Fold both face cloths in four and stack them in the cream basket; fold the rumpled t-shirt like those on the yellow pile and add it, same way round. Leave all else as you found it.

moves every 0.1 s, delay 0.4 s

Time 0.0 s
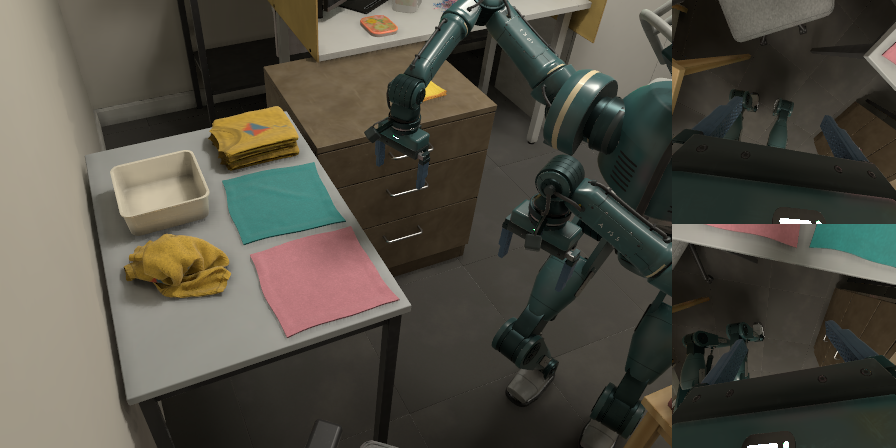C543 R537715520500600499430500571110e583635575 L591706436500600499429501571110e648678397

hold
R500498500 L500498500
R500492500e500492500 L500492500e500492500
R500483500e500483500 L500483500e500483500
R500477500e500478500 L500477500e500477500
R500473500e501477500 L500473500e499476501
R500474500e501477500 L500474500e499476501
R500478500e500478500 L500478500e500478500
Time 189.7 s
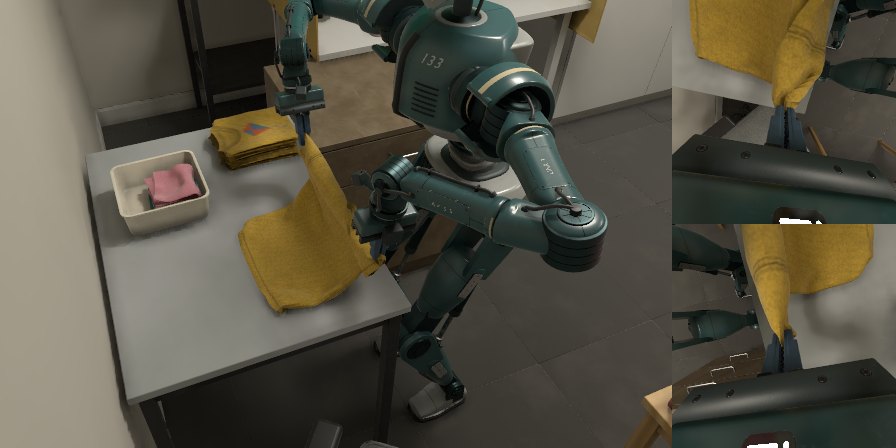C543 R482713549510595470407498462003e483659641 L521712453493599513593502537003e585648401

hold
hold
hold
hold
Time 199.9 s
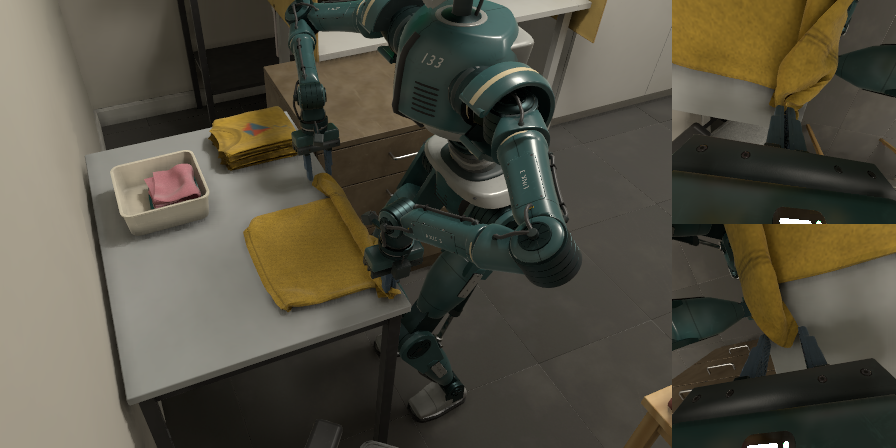C543 R489740552506599484407500463040e481671634 L528741456497600508593500537003e577657401

R493483494504500501500
R492491492503500501500
R491497490
R488500487501500501500
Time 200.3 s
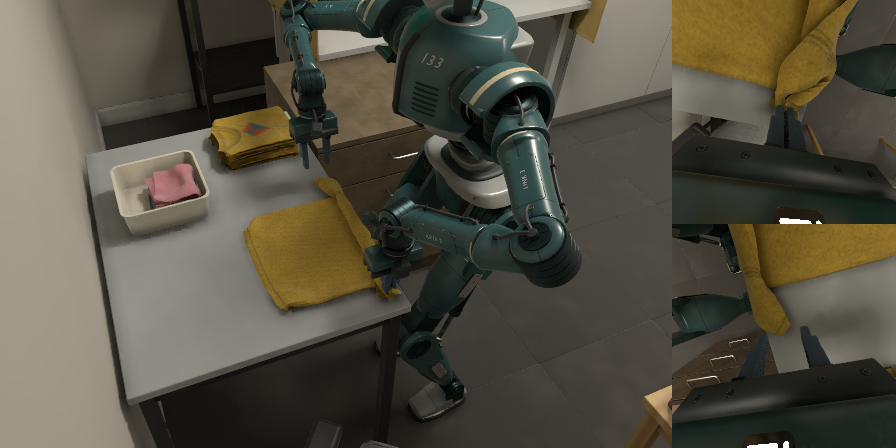C543 R487727550504599490407500463045e476668630 L528741456497600508593500537003e577657401

R487501483502500501500
R485501479
R483502476501500500500
R481502473501500501500
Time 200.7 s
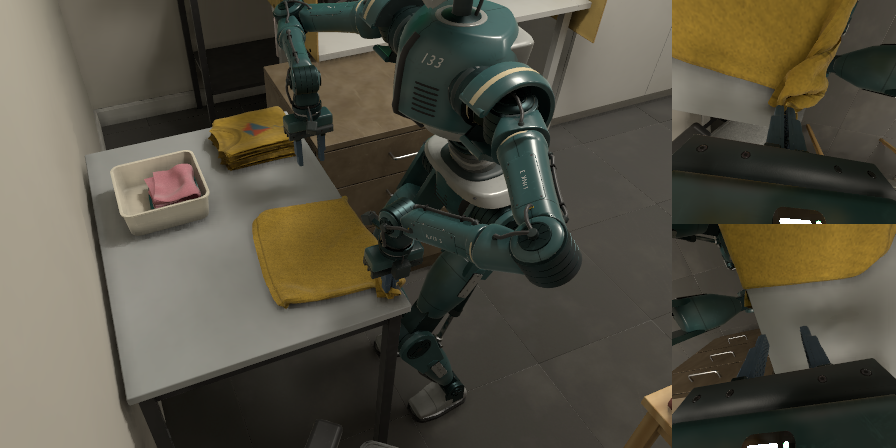C543 R483725546502600493407500463045e472668625 L528741456497600508593500537003e577657401

R480502471501500501500
R478503468502500501500e488499466
R476503465
R475504462501500501500
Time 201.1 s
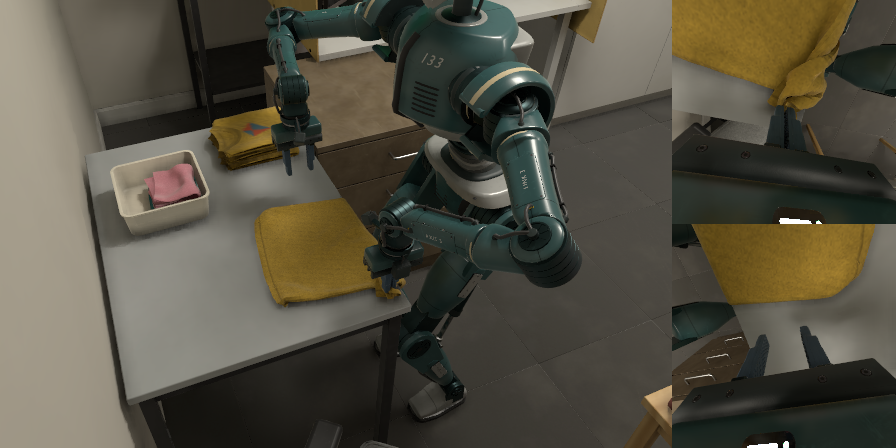C543 R477726538502600495407501463045e468669617 L528741456497600508593500537003e577657401

R474505460501500501500
R472506457501500502500
R471506457
R476506464500500501500
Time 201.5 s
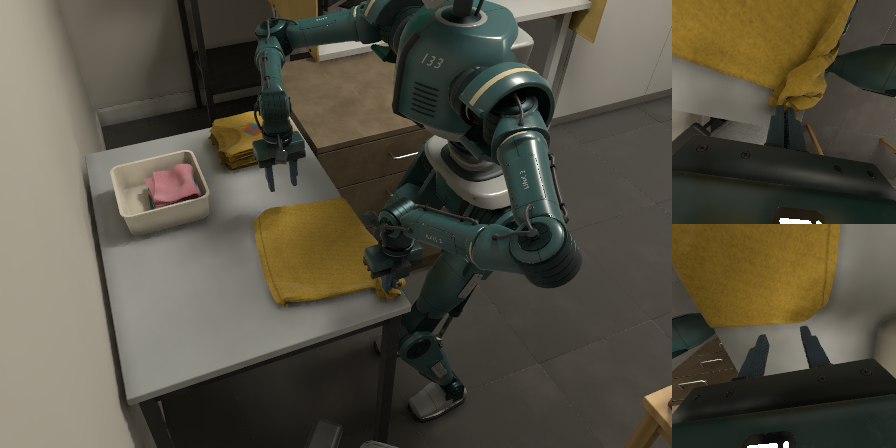C543 R466727521502600498407501463045e463670598 L528741456497600508593500537003e577657401

R483504475500500501500
R491502487
hold
R499500500
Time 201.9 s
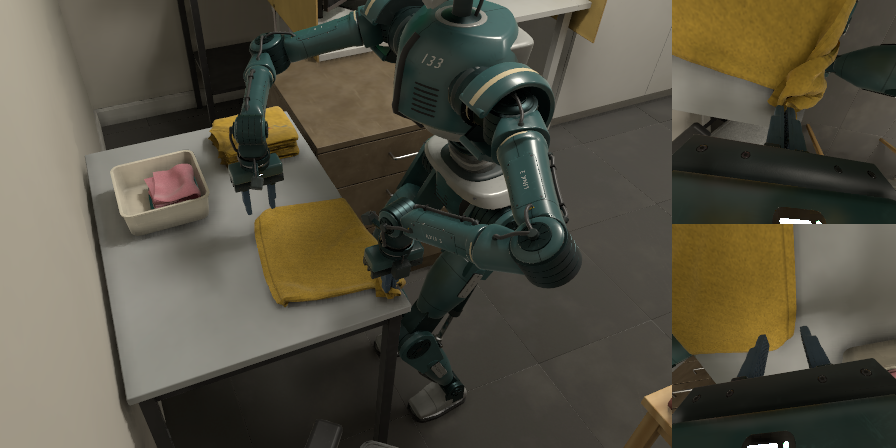C543 R455730504501600500407501463045e462671579 L528741456497600508593500537003e577657401

hold
hold
hold
hold
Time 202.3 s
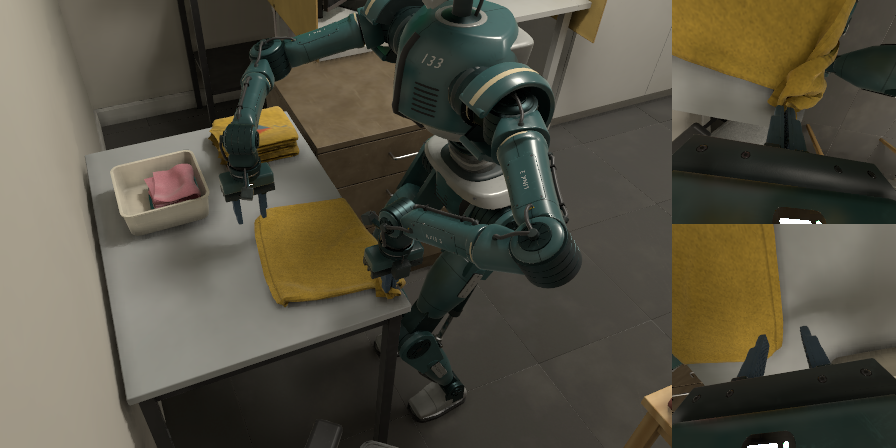C543 R452730501500600500407500463045e462671576 L528741456497600508593500537003e577657401

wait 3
R505502502500502500503
R509505504500503500505
R512509506500505500500
R514511507500506500504
R513513506500506500500
R510514504500506500500
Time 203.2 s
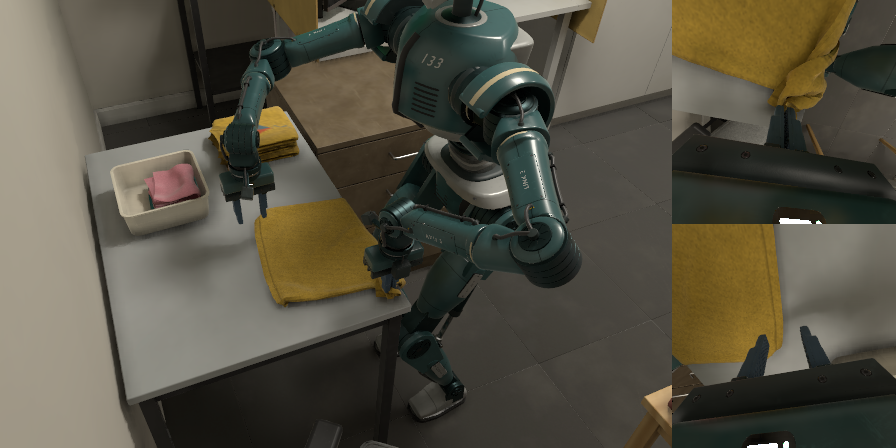C543 R454731502500600500407500465049e462672577 L528741456497600508593500537003e577657401

R507517503501505500500
R504517502
R503514501e501503500
R501510500
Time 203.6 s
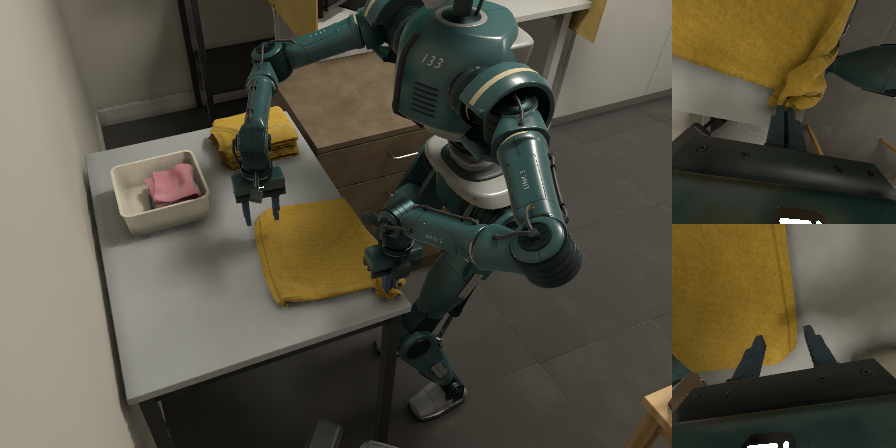C543 R458735504500600500404500471054e463674579 L528741456497600508593500537003e577657401

R500505500
hold
R500500500
hold
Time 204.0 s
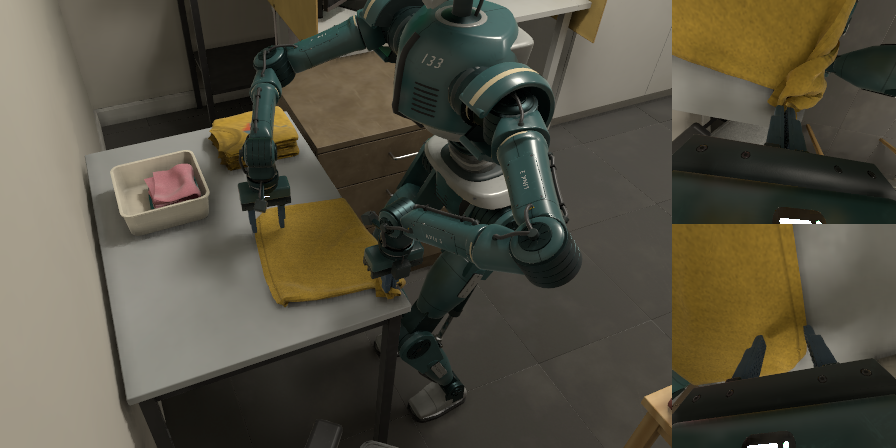C543 R461742505500600501403500476054e464677579 L528741456497600508593500537003e577657401

hold
R500501500
R500503500
R500504500
R500503500
R500503500
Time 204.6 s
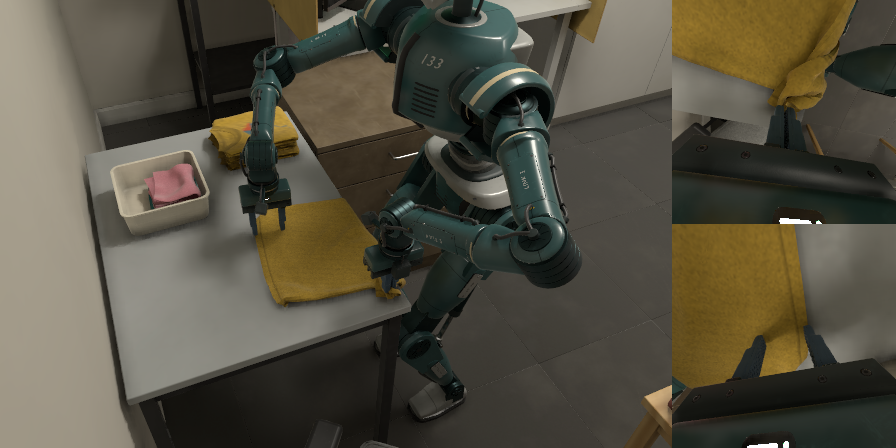C543 R461743505500600501403500476054e464678579 L528741456497600508593500537003e577657401

R500503500499500500492
R500503500
R500503500
R500504500
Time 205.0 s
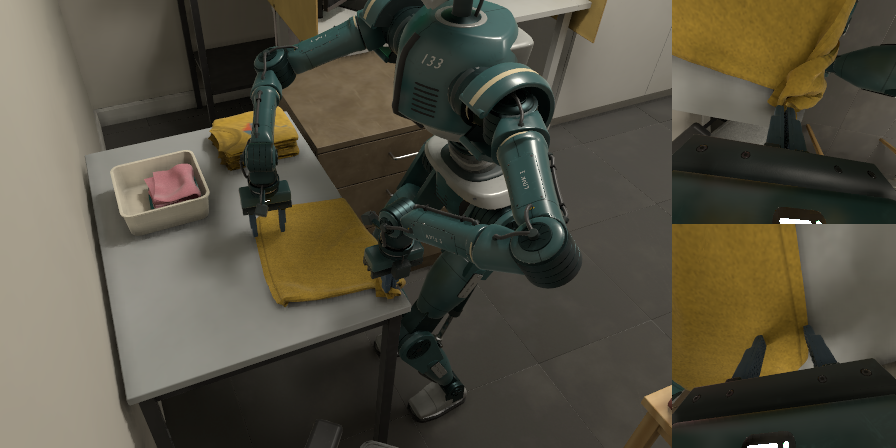C543 R461745505500600501403500476054e464678579 L528741456497600508593500537003e577657401

R500504500501500500492
hold
R500503501
hold
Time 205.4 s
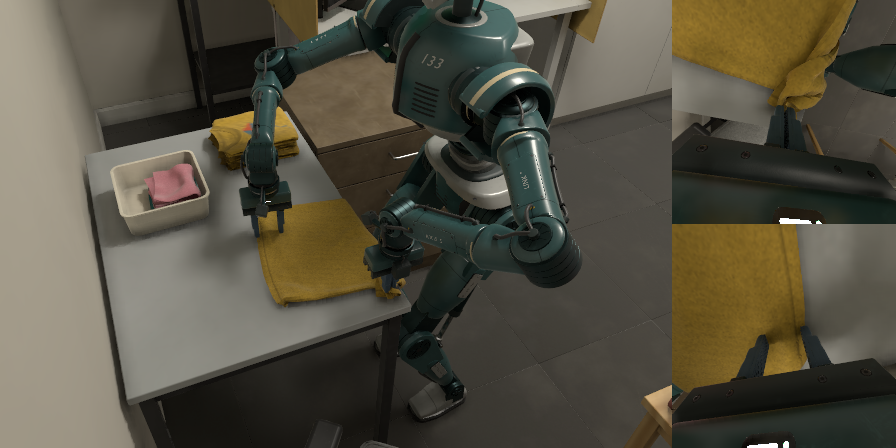C543 R461745505500600500403499476046e464679579 L528741456497600508593500537003e577657401

R500503501500500500492
hold
R500504501
hold
R500503501500500500492
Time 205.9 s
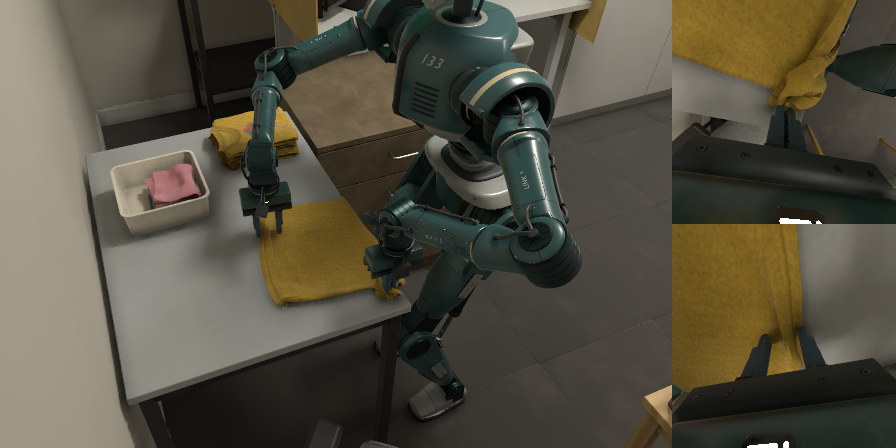C543 R461745505500600500403500476034e465679579 L528741456497600508593500537003e577657401

hold
R500504501
hold
R500504501501501499492
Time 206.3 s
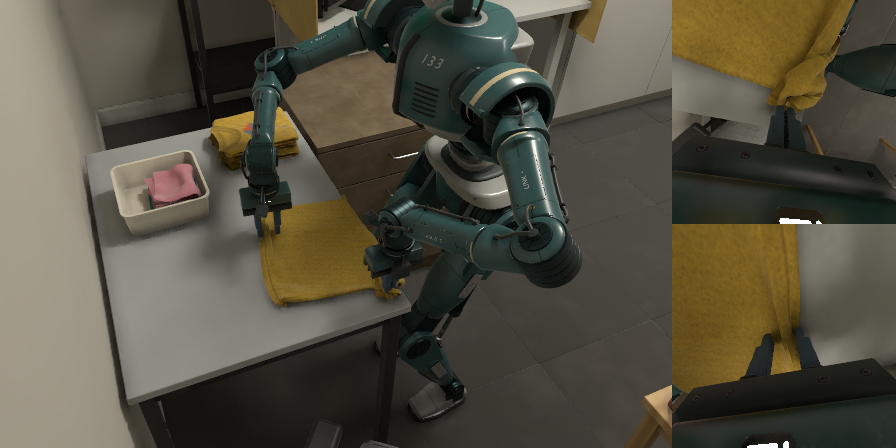C543 R461745505499600500403499476030e465679579 L528741456497600508593500537003e577657401

hold
hold
R500503501
R500503501500500500493
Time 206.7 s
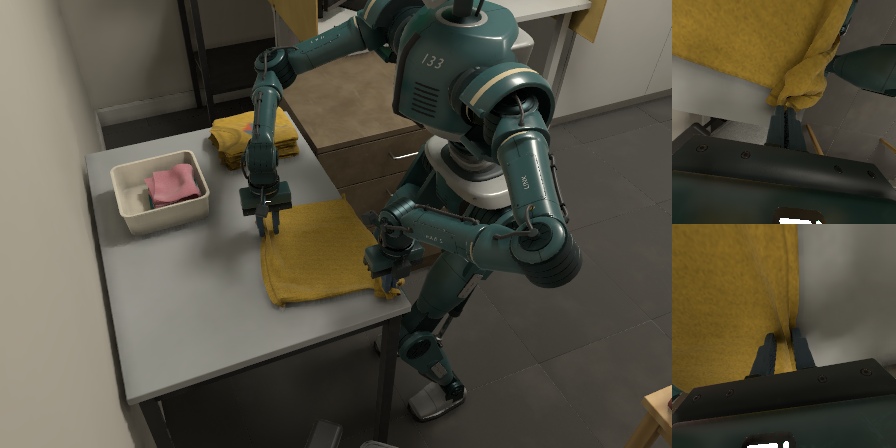C543 R461745505499600500403499476019e465679579 L528741456497600508593500537003e577657401

hold
hold
R500504501
R500504501501500500495
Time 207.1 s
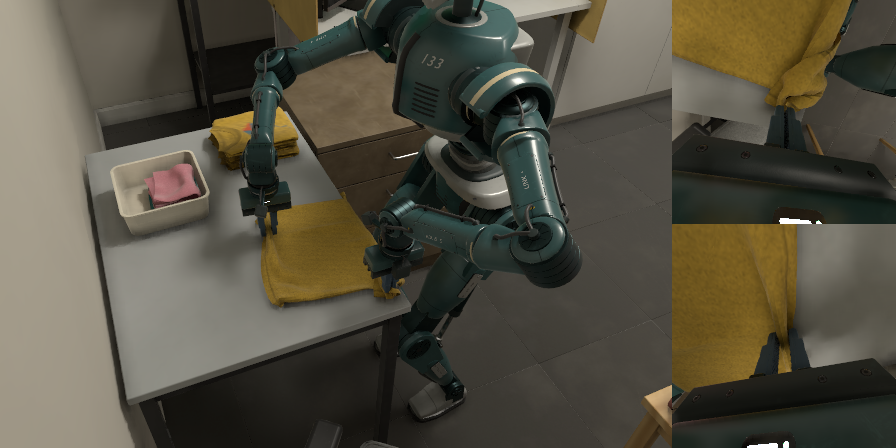C543 R461745505500600500403500476012e465679579 L528741456497600508593500537003e577657401

hold
hold
hold
hold
hold
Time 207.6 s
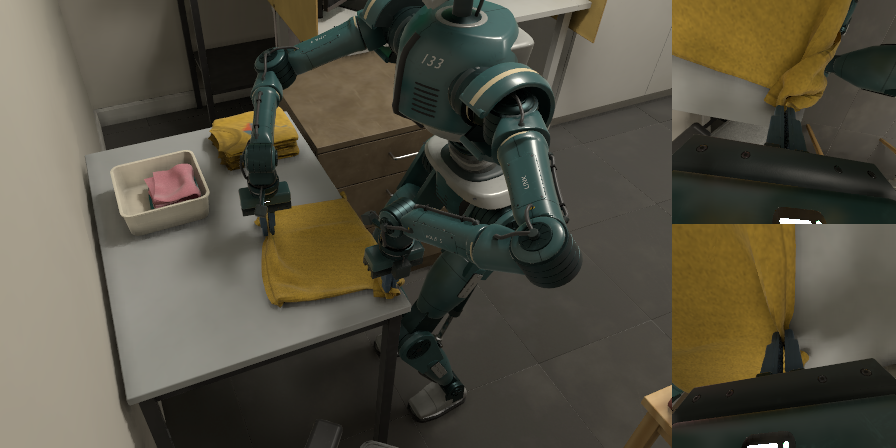C543 R461745505500600500403500476004e465679579 L528741456497600508593500537003e577657401

R500503501
hold
R500504501
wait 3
R499500501 L499500500
R497496500 L498500499
R495492499 L496500498
R493489497 L495500498
R491489496500499500500 L493501498
R489491495500498500500 L491501497499500500500
R486493493500498500500 L488501494
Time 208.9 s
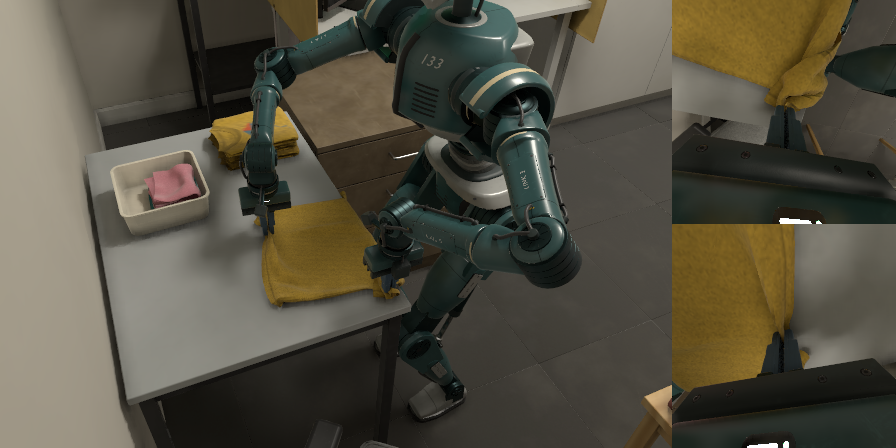C543 R460744505500600500403500476004e464679579 L528741456497600508593500537003e577657401

R483494490500498500500 L486500492499500499500
R481494489500497500500 L484500492499500499500
R483496490499497500500 L485500493499500500514
R487497493499497500500 L488501494499500500504
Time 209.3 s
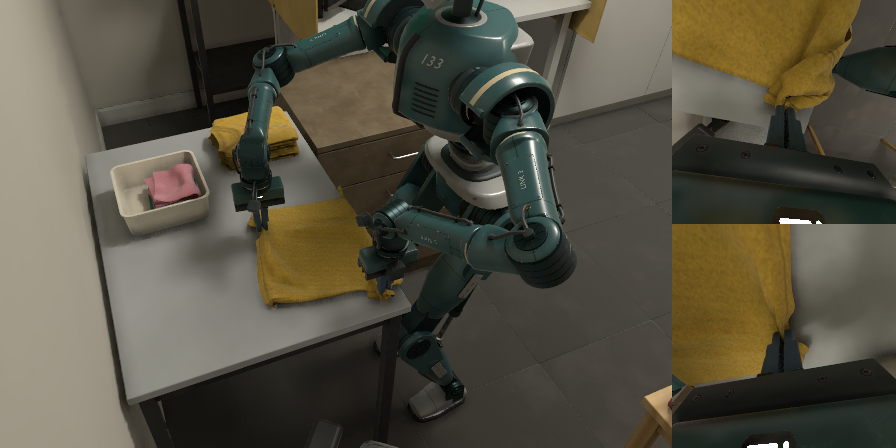C543 R456740503500600500403500475004e464676577 L524741455497600507593500537003e574657401

R492498495 L493501496499500500509e493498501
R496499497500499501500 L496500498499500500500e495496500
hold
L500500500
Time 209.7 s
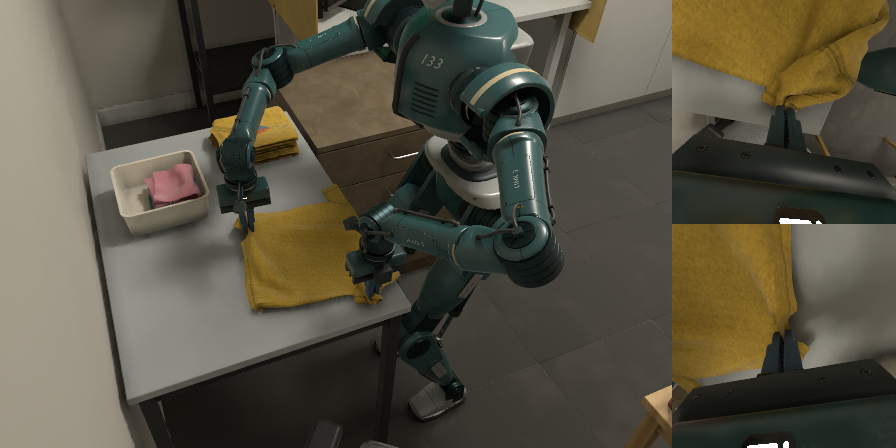C543 R448738499501600500404501471004e464674572 L518741452498600506593500537011e570657402

hold
hold
hold
hold
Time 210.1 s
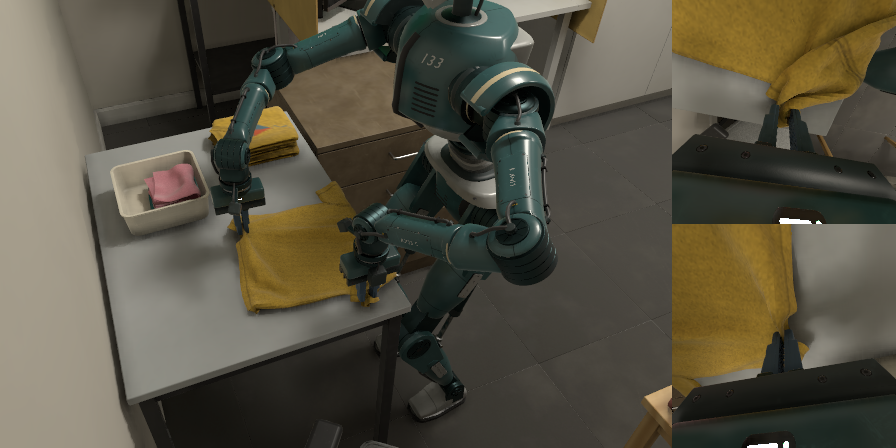C543 R447737498500600500405500469004e464674571 L517741451498600505593500537016e568656402

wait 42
L500500500500500500513
hold
hold
hold
L500500500500500500511
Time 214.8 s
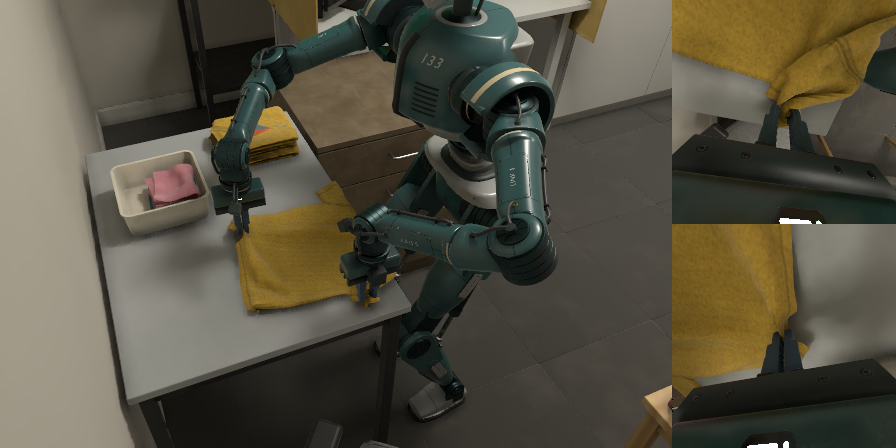C543 R447737498500600500405500469004e464674571 L517741451498600505593500537016e568656402

L500499500
hold
hold
L499498500
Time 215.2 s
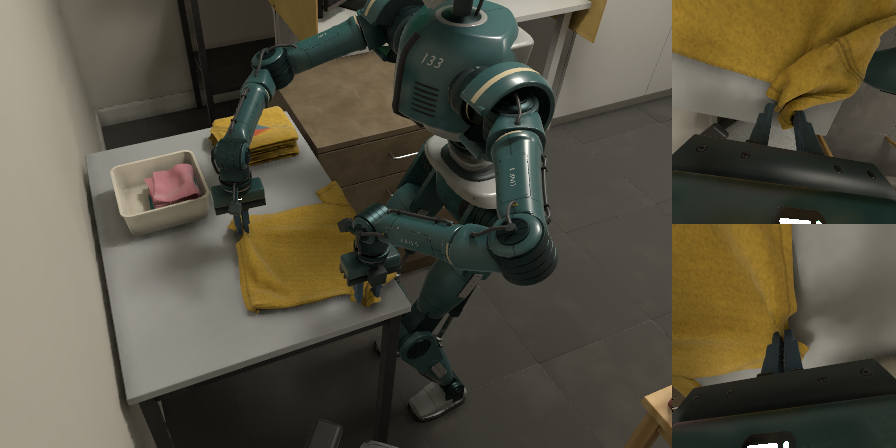C543 R447737498500600500405500469004e464674571 L517741451498600505593500537033e568656402

L498489500
L497479499500500500504
L495470499
L493468499500500500503
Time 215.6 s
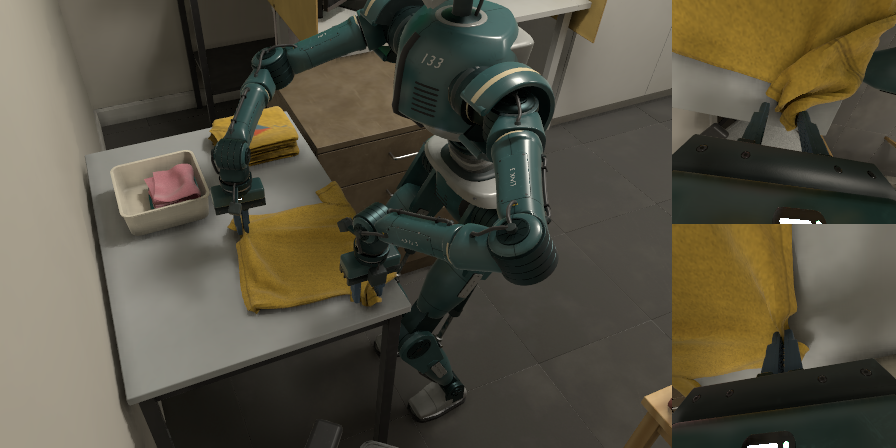C543 R447737498500600500405500469004e464674571 L517741451498600505593500537040e569656402

L491475499
L490486499499500499500
L485494500
L481499500499500499504
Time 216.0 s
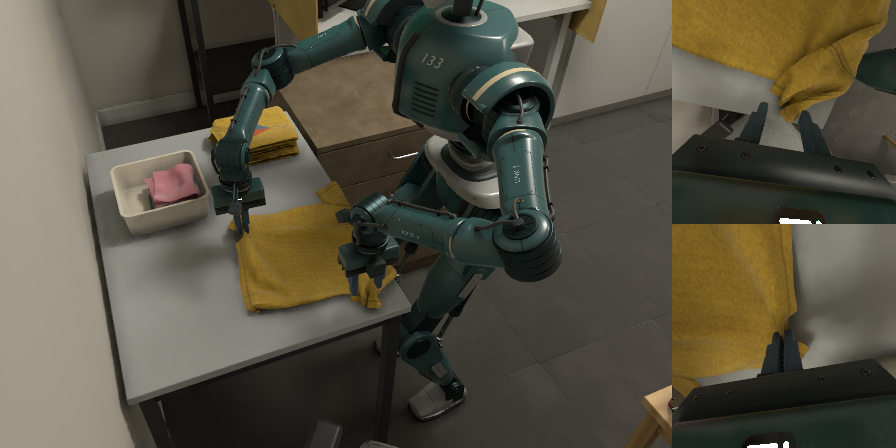C543 R447737498500600500405500469004e464674571 L515731451498600505593500537045e570652401

R500500500500499499500 L476501500
L471502501499500500500
R500500500500500500500 L465502502e467498509
L462503503499500500503e466499511
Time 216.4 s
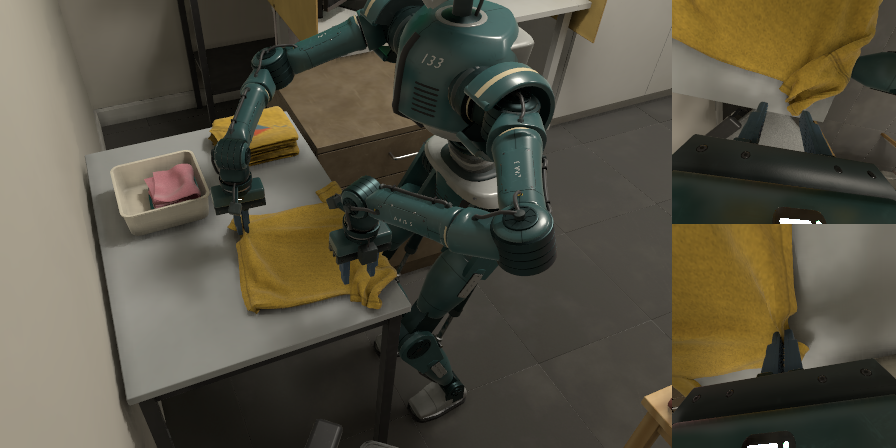C543 R447737498500600500405500469004e464674571 L509725451499600504593500537049e564651402

L457504503498500500500e463501514
L453505503e462503517
L449506503499500500500e460503521
L449508503499500500500
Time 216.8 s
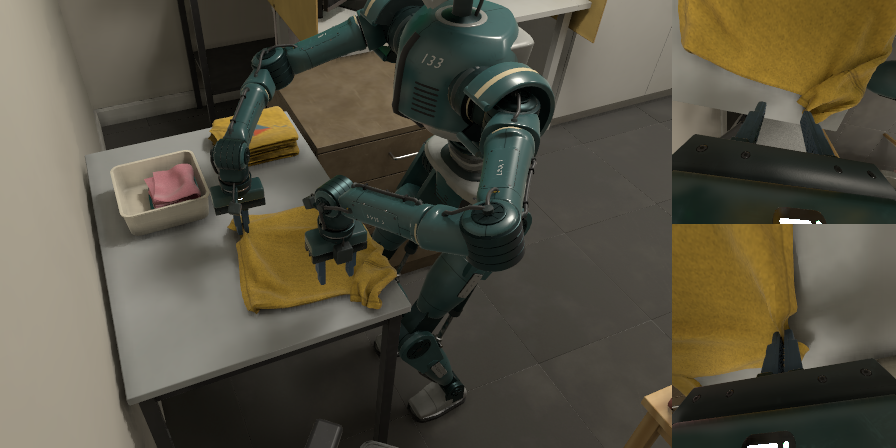C543 R447737498500600500405500469004e464674571 L496726451499600503593500537052e551651406

L457507502
L470505502499500500503
R500500500 L485503501
L495501500
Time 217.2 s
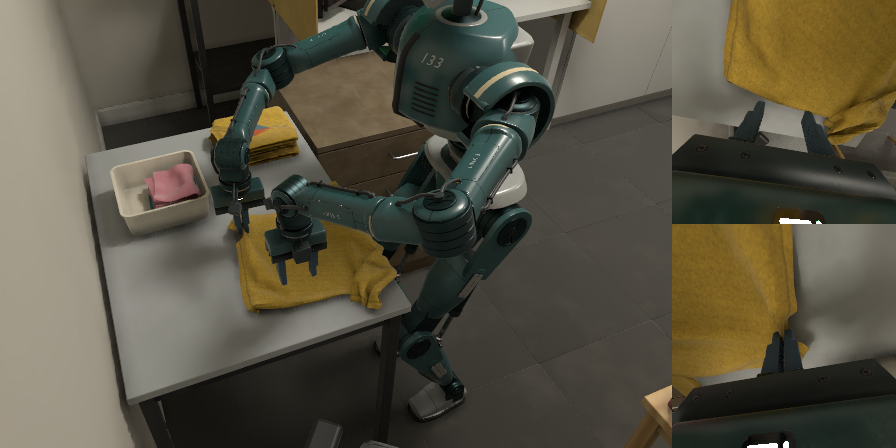C543 R447737498500600500405500469004e464674571 L479728453500600501593499537052e538652413

L499500499500500501500
hold
hold
hold
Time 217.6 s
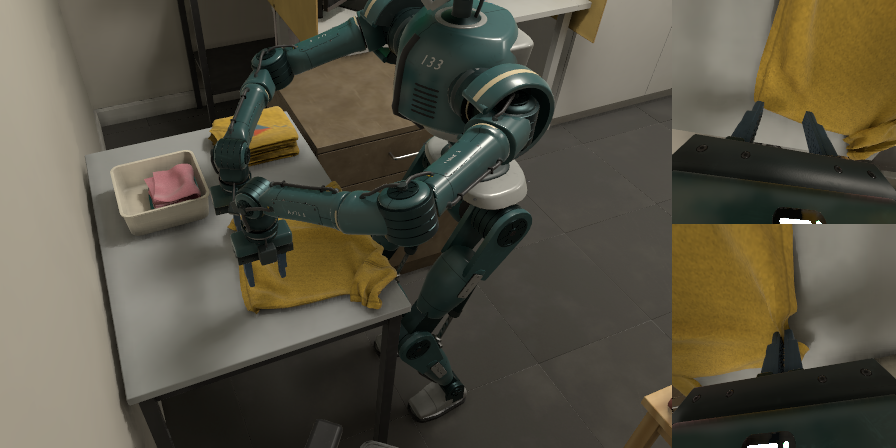C543 R447737498500600500405500469004e464674571 L465730454501600500593499537055e528654421

L496503501
L492508503500501500500
L490514504500502500500
L490518503500503501500
L492520502
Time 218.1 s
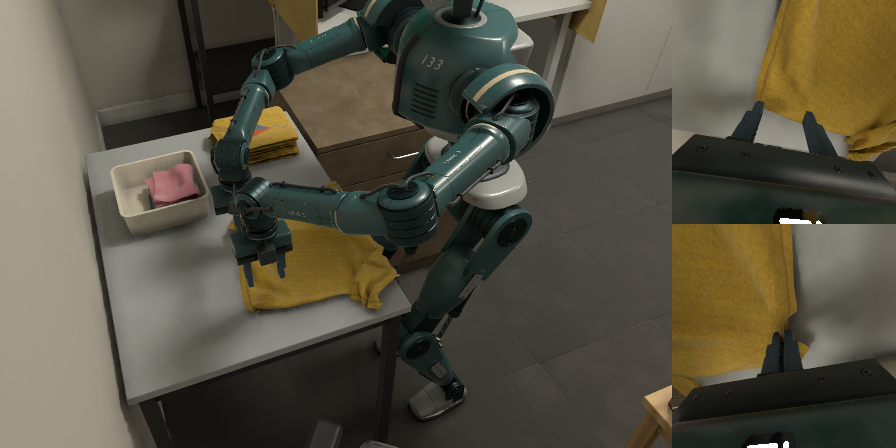C543 R447737498500600500405500469004e464674571 L465730454500600500593500537055e528654420

L495520502
L498517501
L500512500
L500506499
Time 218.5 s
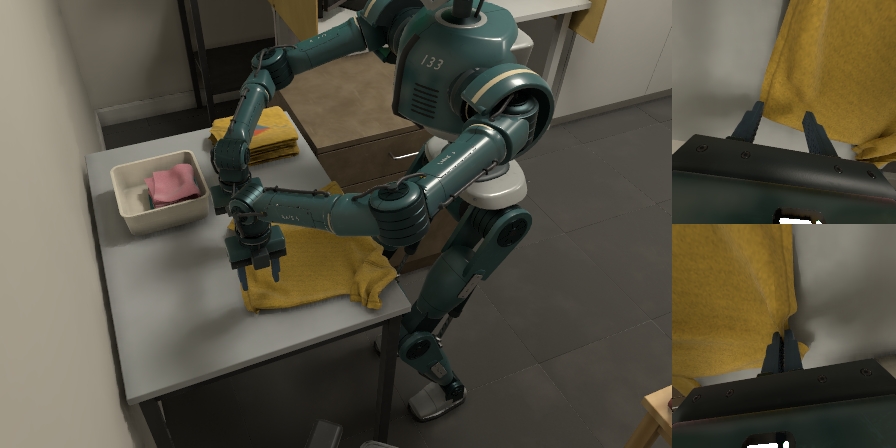C543 R447737498500600500405500469004e464674571 L460737455500600500594500534055e524659425

L500502500
hold
hold
hold
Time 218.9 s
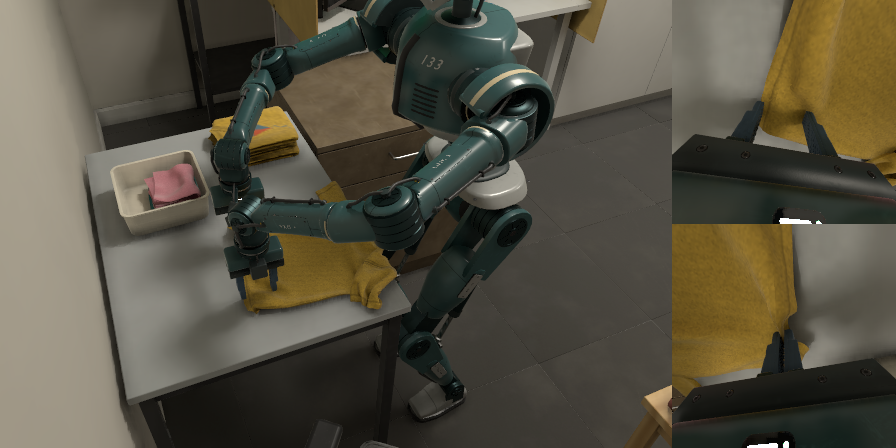C543 R447737498500600500405500469004e464674571 L460743455500600500594500534055e524662426

L500501500
L500503500
L500504500
L500503500
L500503500500500500497
L500503500500500500490
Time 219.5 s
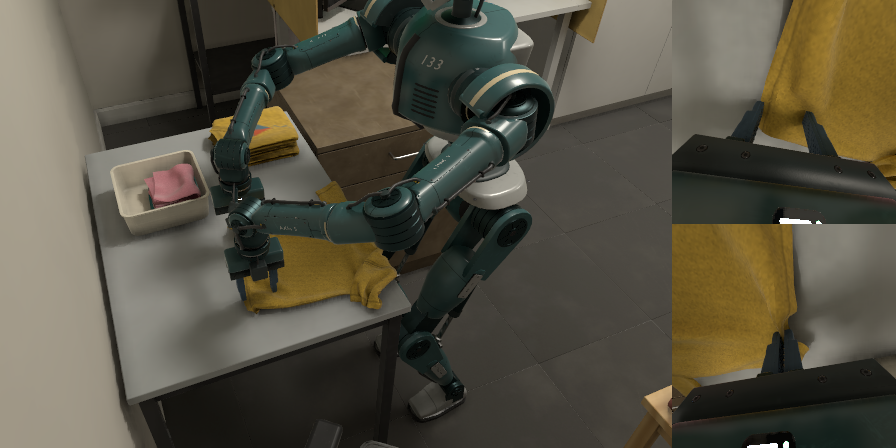C543 R447737498500600500405500469004e464674571 L460744455499600500594501534055e523663426

L500503500
L500503500
L500504500
L500504500500500500493
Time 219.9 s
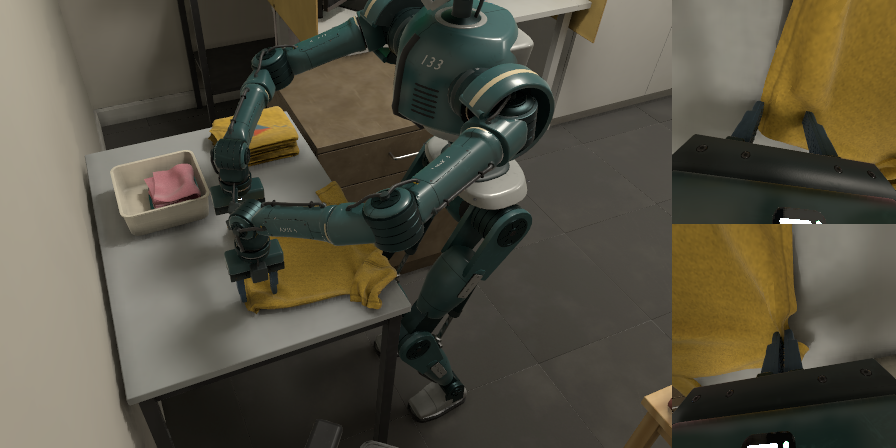C543 R447737498500600500405500469004e464674571 L460745455500600500594500534048e523664426

hold
hold
hold
L500503500500500500492
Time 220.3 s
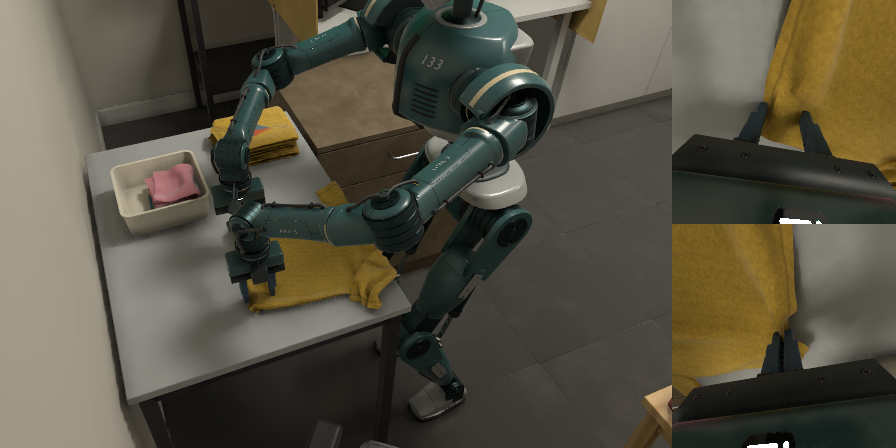C543 R447737498500600500405500469004e464674571 L460746455499600500594501534045e523664427

hold
hold
hold
L500504499500500500492
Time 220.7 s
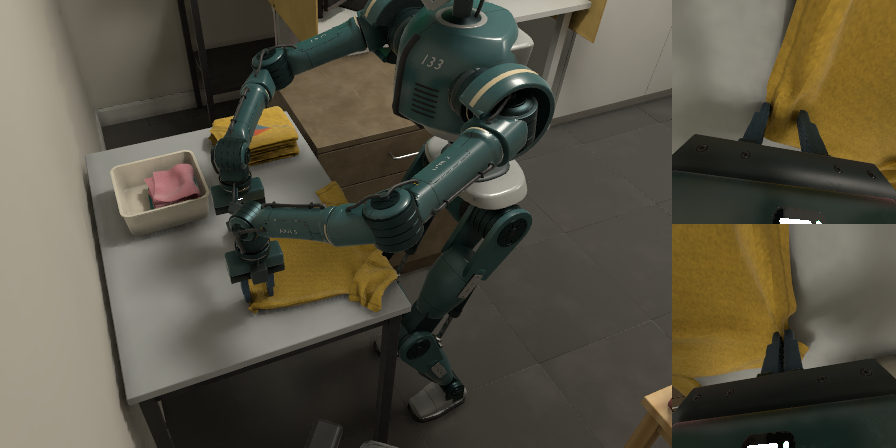C543 R447737498500600500405500469004e464674571 L460746455499600500594500534031e523664427

hold
L501503500
hold
L501504500500500500492
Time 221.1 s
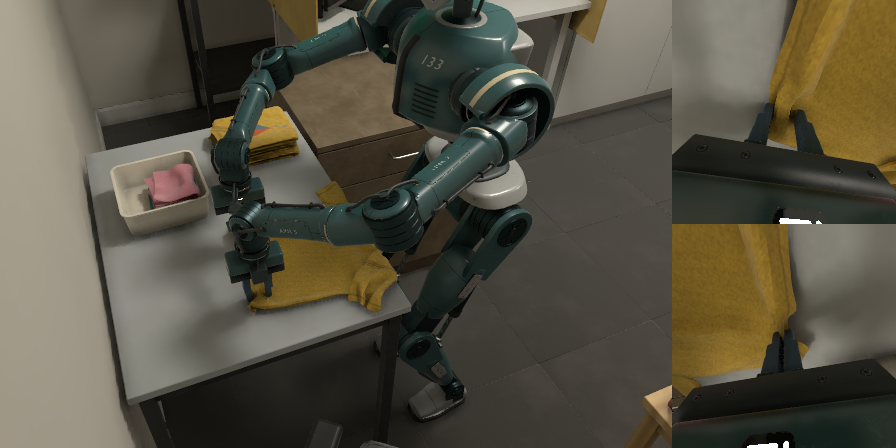C543 R447737498500600500405500469004e464674571 L459746455499600500594501534023e523664427

hold
hold
hold
L500503499500500499493
hold
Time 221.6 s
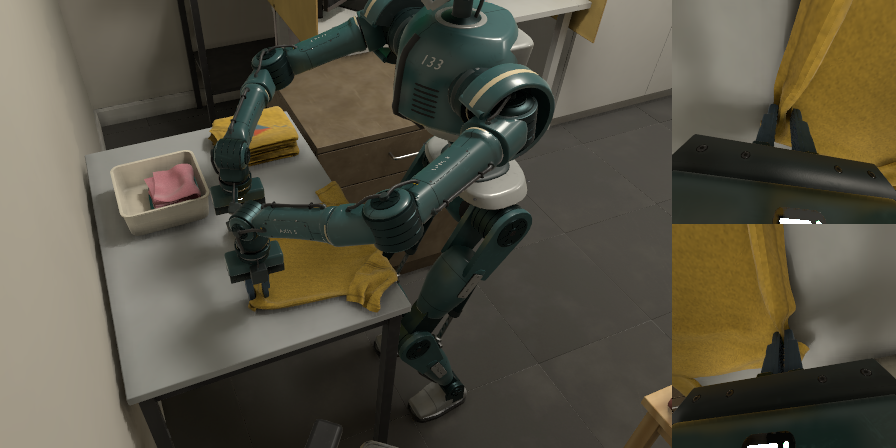C543 R447737498500600500405500469004e464674571 L459746455499600500594501534015e523664427

hold
L501504500
hold
L501503500
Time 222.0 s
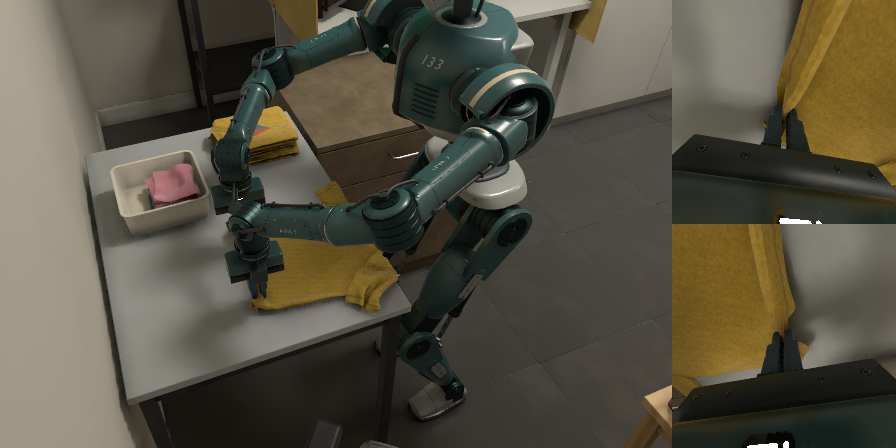C543 R447737498500600500405500469004e464674571 L459746455500600500594500534008e523664427

hold
L501504500500500500495
hold
hold
L500503499
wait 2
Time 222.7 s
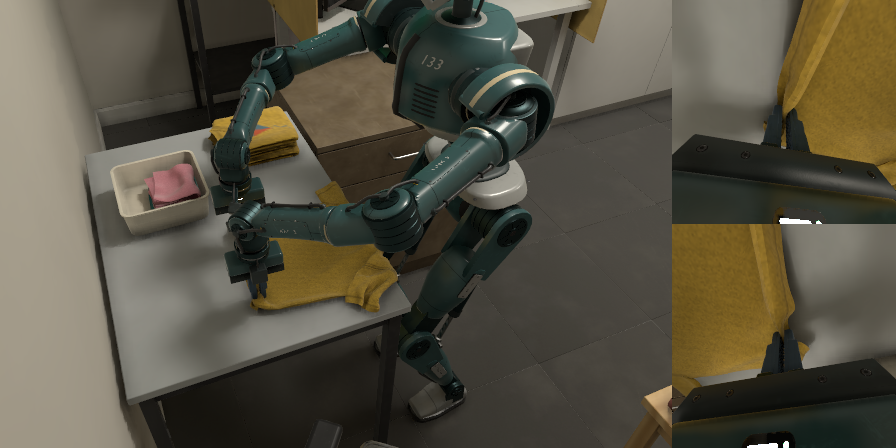C543 R447737498500600500405500469004e464674571 L460746455500600500594500534004e523664427

L500504500
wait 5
R498499499 L500499499
R496497499500499500500 L500494499
R495494499 L499488499500499500500
R495491499500498500500 L498482498
R495489498 L498479498500499500500
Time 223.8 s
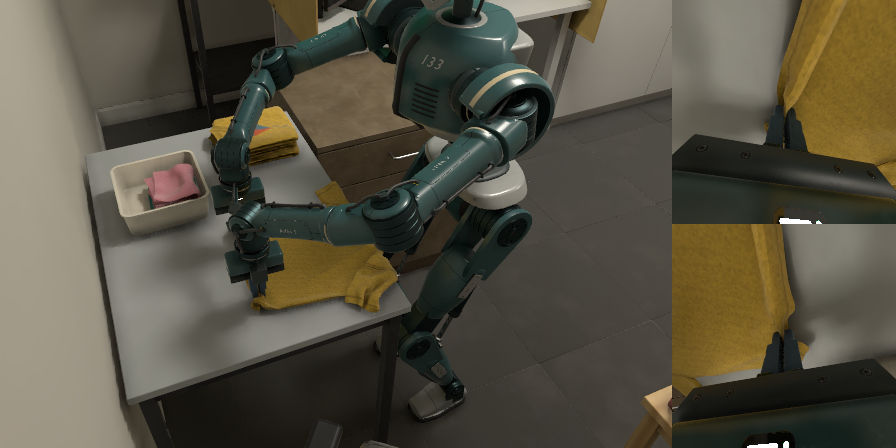C543 R447737498500600500405500469004e464674571 L460746455500600500594500534004e523664427

R495488498501498500500e499490496 L499479499500499499500
R494486499e499490497 L498477499
R495485499500499500500e498490499 L498476499
R495484499 L499476499500499500500
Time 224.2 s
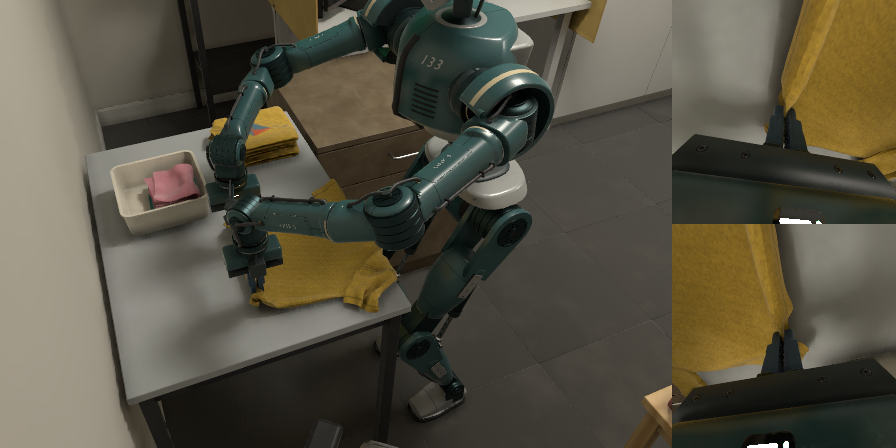C543 R445734497500600500406500467004e463672570 L459739455500600500594500535004e524661425

R495480499500499500500 L499475499
R496477499 L498473499
R496475499500499500500 L498472499e500484499
R496472499 L498471498
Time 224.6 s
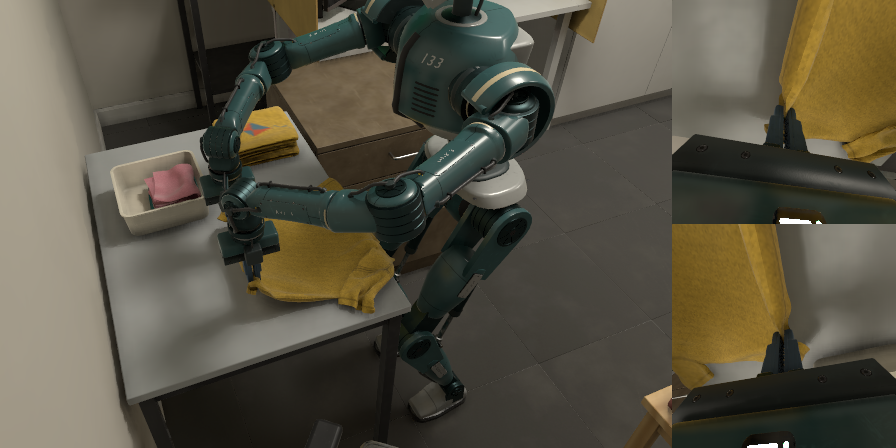C543 R442727497500600500406500465004e462668569 L458729454500600500593500536004e524656424

R496470499500499500500 L499471499
R497468499 L499470499500499500500
R497468499500499500500 L498470499
R498474500 L498475499
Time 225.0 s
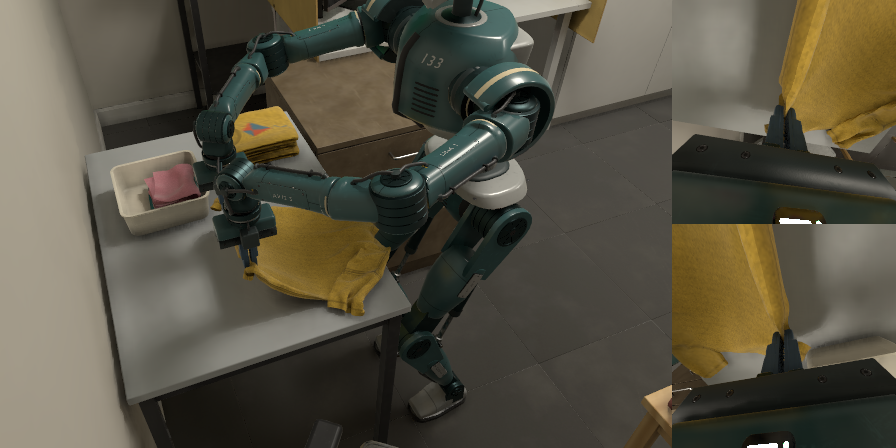C543 R441716496500600500407500464004e462663569 L457717454500600500593500536004e525649423

R498481500 L499483500
R499490500 L500492500
L500497500
hold
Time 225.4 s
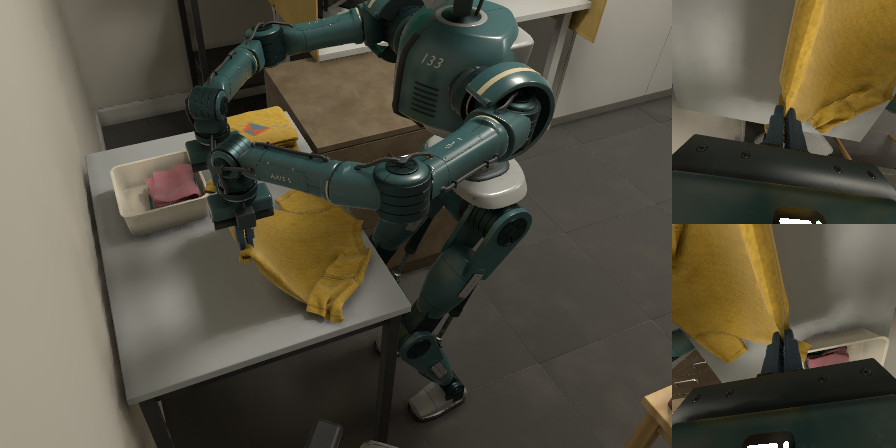C543 R439703496500600500407500463004e461657568 L457704453500600500593500537004e525644423

hold
hold
hold
hold
hold
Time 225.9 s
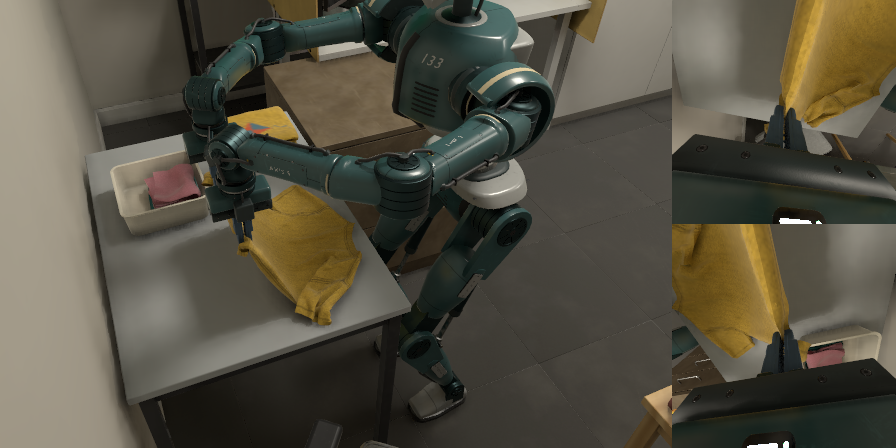C543 R439701496500600500407500463004e461656568 L457702453500600500593500537004e525643423

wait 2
R497504499500499501500 L496505499499500500500
R493509497 L492509497499500501500
R489515496499500502500 L489514496499500503500
R486518495498500504500 L487516494498500504500e496503504
R485519495498499505500 L485519495498499504500
R486519495498499504500e501504496 L485518496499499504500
R487520496498500504500 L487519495499500504500
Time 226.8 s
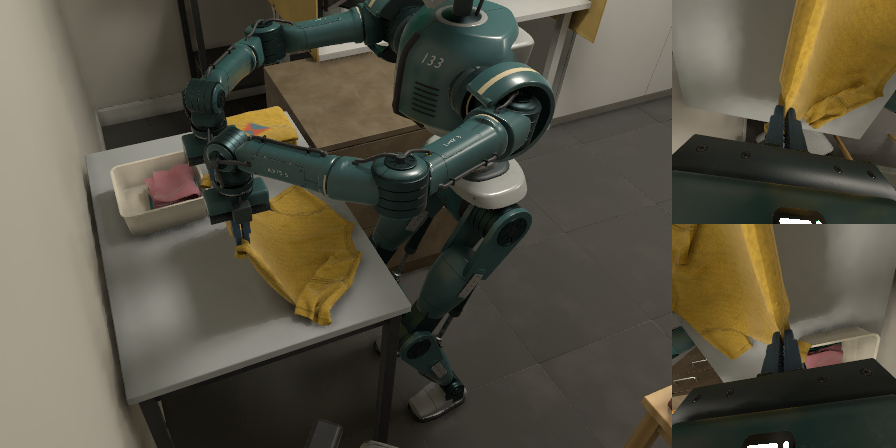C543 R437704495499600500407499463004e461657567 L454705453499600499593501537004e524645424

R488519496498500504500 L487518495498500505500
R489520496498500504500 L488519496498500504500
R489520496499500504500 L489519496498500504500
R489522496499499504500 L489521496499500504500
